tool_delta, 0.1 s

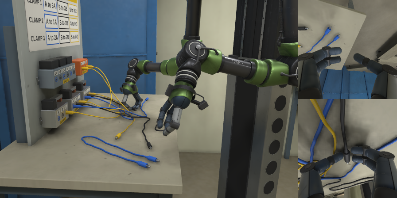R -81 404 1348, 15 98 -14, 69 0 73, 17, tips 0 -17 129, 12 16 130, -12 17 130. L 44 272 693, -39 92 -4, 9 0 -100, 26, tips 0 22 129, 12 -21 131, -12 -21 130. Base. Camera 405, 0 25 97, 100 -1 0

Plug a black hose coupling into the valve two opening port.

R500501503500500500492t500504500i500497500m500495500 L500500500t500500500i500500500m500500500
